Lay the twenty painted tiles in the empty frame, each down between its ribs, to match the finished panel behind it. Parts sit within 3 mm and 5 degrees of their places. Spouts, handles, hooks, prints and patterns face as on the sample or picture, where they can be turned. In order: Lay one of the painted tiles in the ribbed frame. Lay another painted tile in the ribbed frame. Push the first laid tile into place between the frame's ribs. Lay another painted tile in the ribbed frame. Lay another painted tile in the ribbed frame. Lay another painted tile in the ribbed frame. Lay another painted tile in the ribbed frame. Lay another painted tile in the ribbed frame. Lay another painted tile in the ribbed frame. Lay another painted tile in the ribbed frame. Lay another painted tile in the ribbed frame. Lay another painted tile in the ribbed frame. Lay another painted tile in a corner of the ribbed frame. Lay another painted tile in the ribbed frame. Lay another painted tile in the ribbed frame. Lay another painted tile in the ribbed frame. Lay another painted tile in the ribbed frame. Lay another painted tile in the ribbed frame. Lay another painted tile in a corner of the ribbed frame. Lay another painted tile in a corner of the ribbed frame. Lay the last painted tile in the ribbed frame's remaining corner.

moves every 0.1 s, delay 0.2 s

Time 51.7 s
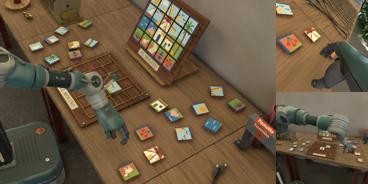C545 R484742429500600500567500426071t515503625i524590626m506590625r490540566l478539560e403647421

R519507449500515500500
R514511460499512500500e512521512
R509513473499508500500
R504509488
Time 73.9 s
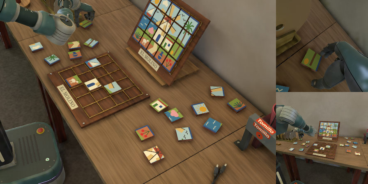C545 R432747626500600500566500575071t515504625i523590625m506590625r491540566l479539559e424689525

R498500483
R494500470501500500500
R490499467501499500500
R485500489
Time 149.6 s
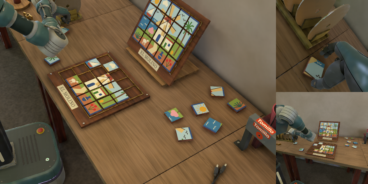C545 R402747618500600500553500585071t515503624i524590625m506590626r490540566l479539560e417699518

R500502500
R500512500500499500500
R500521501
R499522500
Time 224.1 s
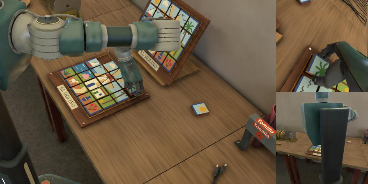C545 R498746500492599513553515416052t516513624i524580625m506580625r490543556l478542551e521649458

hold
R499501498
R499504497500501500500
R499506497
R499507498
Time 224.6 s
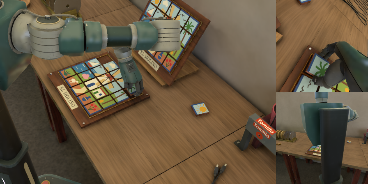C545 R498746500492599513552515416052t516513624i524580625m506580625r490543556l478542551e521649458

R499506499
R499505499
hold
hold
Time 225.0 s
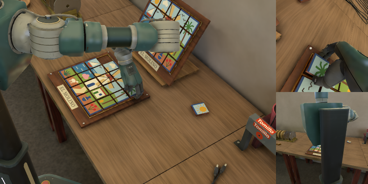C545 R498749499492599513552515416052t516513624i524580625m506580625r490543556l478542551e520650459

hold
R498500500500499500500t500507500i499497500m500497500
R498501500t499500500i500499500m500499500
Rt500499500i500501500m500501500
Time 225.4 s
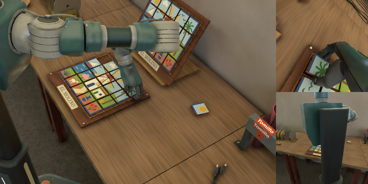C545 R498749499492599513552515416053t516513624i524580625m506581625r490543556l478542551e520650459

Rt500499500i500502500m500502500
Rt500499500i500503500m500503500
R499499500t500498500i500503500m500503500
R499493499t500492500i500508500m500508500r500500503l501498502
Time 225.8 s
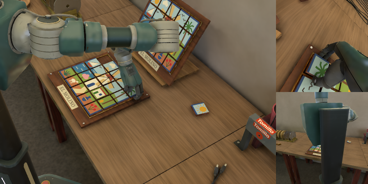C545 R498750499492599512552515416057t516510624i524582625m506583625r490543556l478542551e520651459

R500487499t500493500r500499504l500499503
R508482496499501499500t500496500r500498507l501498505
R519481493498502498500i500501500m500501500l500499503
R536484489497504498500t499500500r500500504e506486481
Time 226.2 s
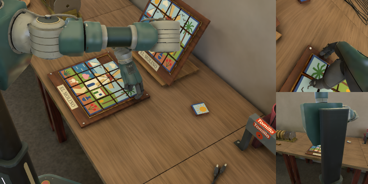C545 R499746499492599512552514416071t516504624i524590625m506590625r490541560l478541554e521649457

R549490485496505498500r500500502l500500502
R558495482495506497500r500500502
R560498481495507497500
R561499481496507497500r500500502l500500502
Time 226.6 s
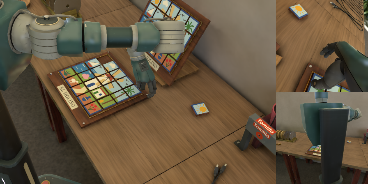C545 R517741493496600507547508412071t515503624i524590625m506590625r490541564l478540557e523644449

R561500481496507498500
R561500480497507498500
R561500481498507498500l501499501
R558502481499507498500e500502502
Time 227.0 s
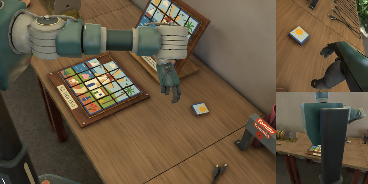C545 R542741485498600501538502408071t515503624i524590625m506590625r490541566l478540559e524644443

R553506483499506498500e499505510
R540511487500504499500
R527513491500503499500
R512509495
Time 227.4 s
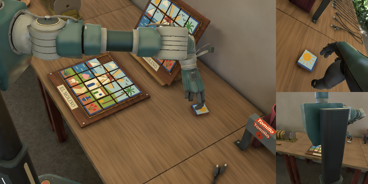C545 R563744478499600500530500405071t515503624i524590625m506590625r490541566l479539560e523645445

R503503498
hold
hold
hold
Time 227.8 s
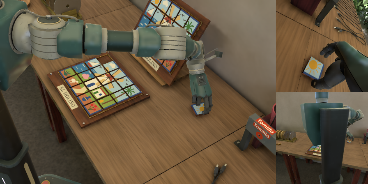C545 R567746477500600500529500404071t515503624i524590625m506590625r490541566l479539560e523647446

R498511500500501500500
R498521500
R498523499500501500500
R498515499
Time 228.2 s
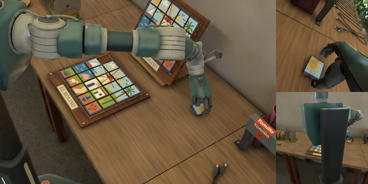C545 R567751477500600500528500404071t515503624i524590625m506590625r490541566l479539560e522650449

R498507499
hold
hold
R499499499t500503500i500498500m499497501
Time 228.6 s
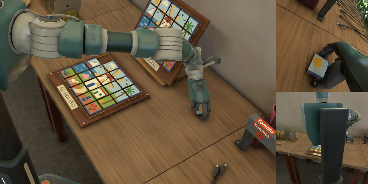C545 R567754477500600500528499404071t515503624i524590625m507590625r490541566l479539560e522652451

R499497499t500509500i500492500m500491501
Rt500512500i500488500m500488500
Rt500506500i500493500m500493500
Rt500504500i500499500m500499500r500500499l500500499
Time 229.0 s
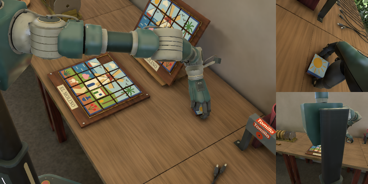C545 R567754477500600500528500404057t515511624i524583626m507582626r490541566l479539560e522652451

R498496500t501509499i499498499m500498499r500500497l500500498
R498488500t501513499i499496500m500495499l501500497
R497479500r500500497
R488473501500503500500t500513499i500492500m500492499r500500497l501501497
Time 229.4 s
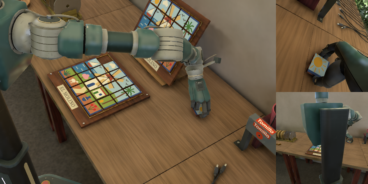C545 R567752477500600500528500404053t515513624i523582625m507582625r490540564l479539558e522651450

R477471505500507500500r500500497
R459476512500512500500r500500497l500500498
R446484518500516500500r500500497l500500498
R437493522499518501500e499500515
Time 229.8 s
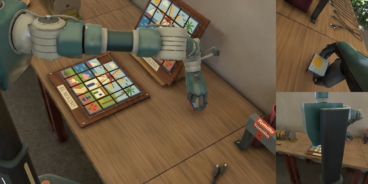C545 R559742480500600500519500402053t515513624i524581626m507581625r490540561l479540555e523645445

R435497525499519501500r500501497l500501498e497502520
R435499529500520501500e496503524
R435499531500520501500
R437500533500520501500r499501499l500501499
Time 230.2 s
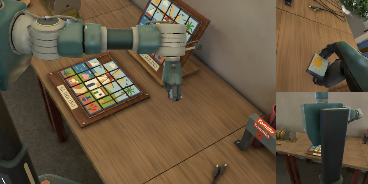C545 R534740490501600500494500400053t515513625i524581626m507581625r491541558l479540552e523645451

R438499535500520501500
R440500538500520501500
R441499541500520501500r500501499l500501499
R444499543500520501500
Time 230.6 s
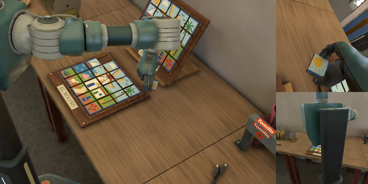C545 R511741504501600500467500405053t515513625i524581626m507581625r490542557l478541552e520649462

R446499545500520501500
R448499547499520502500
R450499549497520504500e472514543
R453500551496520504500e468512542
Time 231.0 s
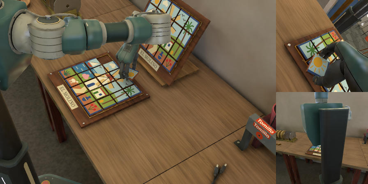C545 R489741523500600499443499418053t515513625i524581626m507581625r490543556l478542551e513654477

R455500553496519504500
R459503551497518504500
R464506547497517505500
R474511537498513504500
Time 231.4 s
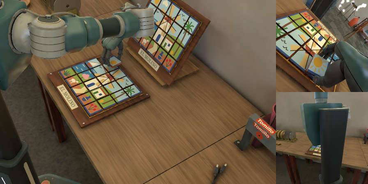C545 R472741544494600494424491436053t515513625i524581626m507581625r490543556l478542551e498659494

R483513525498509504500
R492509512
hold
R500499499501500500500
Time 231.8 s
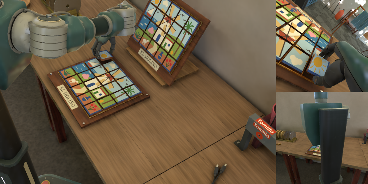C545 R464746555487599491416485448053t515513625i524581626m507581625r490543556l478542551e484666503

hold
hold
hold
hold
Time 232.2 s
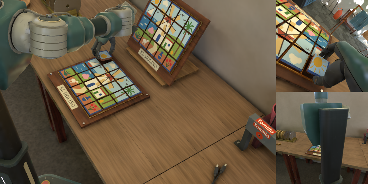C545 R464746555487599492416485448053t515513625i524581626m507581625r490543556l478542551e484666503

R498499498
hold
hold
R499498498
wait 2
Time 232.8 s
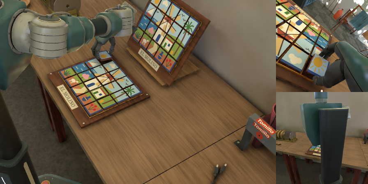C545 R464746555487599492416485448053t515513625i524581626m507581625r490543556l478542551e484666503

R499501499
R500504499
R500506498
R500507498t502514498
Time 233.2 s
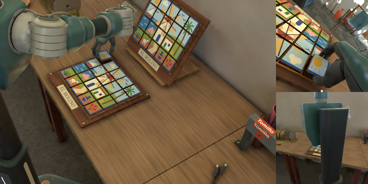C545 R464746555487599492416485448053t515513625i524581626m507581625r490543556l478542551e483667503

R500506498
R499504499
R499501499
R498500499
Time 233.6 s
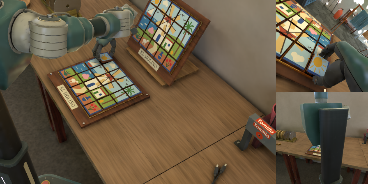C545 R465749555487599492416485448052t516513624i524581626m507581625r490543556l478542551e481668504

hold
hold
hold
R499499498500498500500t500507500i500497500m500497500
R498500498500497500500t500501500i500499500m500499500
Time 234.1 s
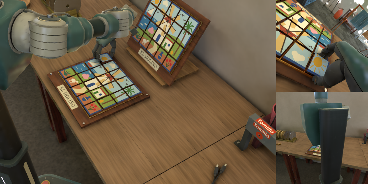C545 R465749555487599492416485448052t516513624i524581626m507581625r490543556l478542551e481669504

Rt500499500i500501500m500501500
R498499499t500499500i500502500m500502500
Rt500499500i500503500m500503500
R499498498t500498500i500503500m500503500
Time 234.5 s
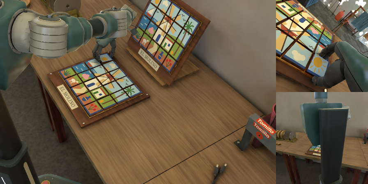C545 R465750555487599492417485446056t516511624i524582626m507582626r490543556l478542551e479669505

R498494498501500499500t500492500i500507500m500507500r500500503l500498503
R497487499501500498500r500499504l500499503
R493476500502500497500t499495500r500497504l501498506
R486467500502500496500r500498505l500500504
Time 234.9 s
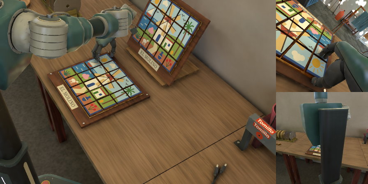C545 R464748555489599492417486445069t516505625i524589626m507589626r490542559l478541553e482667504

R475458502503500495500r500500504l500500503
R464455505503500495500r500500504l500500502
R456457507503500495500m499500500
R453462508503500496500r500500502
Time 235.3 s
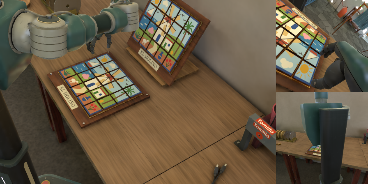C545 R456733557495600496417494445071t515503625i524590626m507590626r490541564l478540557e491657502

R460471507502500497500l500500501
R471480505502500498500r500500501
R485491501
Rl501499501
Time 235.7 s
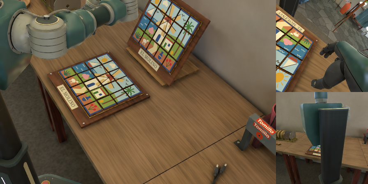C545 R441721561500600500417500445071t515503625i524590626m506590626r490540566l478540559e488650506

hold
hold
hold
hold
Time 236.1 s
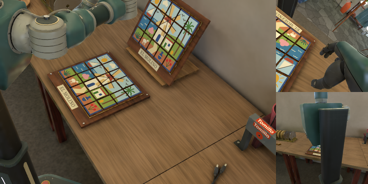C545 R440720561500600500417500445071t515503625i524590626m506590626r490540566l479539560e488650506

hold
hold
hold
hold
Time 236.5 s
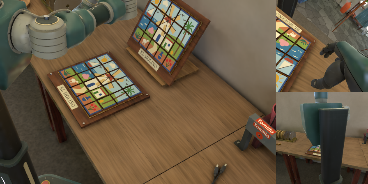C545 R440720561500600500417500445071t515503625i524590626m506590626r490540566l479539560e488650506

hold
hold
hold
hold
